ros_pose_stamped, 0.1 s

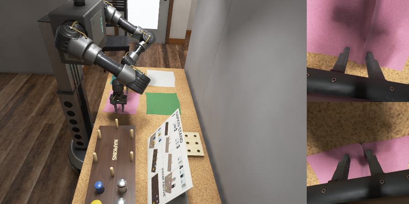R 256 -132 13, 0 0 -100, -100 -1 0, 37. L 254 70 13, 0 0 -100, -100 -1 0, 37. Base. Camera 489 -1098 934, 0 76 -65, 100 5 6
right_pose: {position: {x: 0.2564, y: -0.1317, z: 0.0132}, orientation: {x: -0.711, y: 0.703, z: 0.000, w: 0.000}}
right_gripper: {position: 0.0367}
left_pose: {position: {x: 0.2538, y: 0.0705, z: 0.0132}, orientation: {x: -0.711, y: 0.703, z: 0.000, w: 0.001}}
left_gripper: {position: 0.0372}
base: {forward: 0.0000, left: 0.0000, turn_left: 0.000}

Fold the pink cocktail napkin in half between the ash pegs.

right_pose: {position: {x: 0.2570, y: -0.1318, z: 0.0111}, orientation: {x: -0.712, y: 0.703, z: 0.001, w: 0.001}}
right_gripper: {position: 0.0358}
left_pose: {position: {x: 0.2542, y: 0.0706, z: 0.0111}, orientation: {x: -0.712, y: 0.702, z: -0.001, w: 0.000}}
left_gripper: {position: 0.0363}
base: {forward: -0.0001, left: 0.0000, turn_left: 0.000}
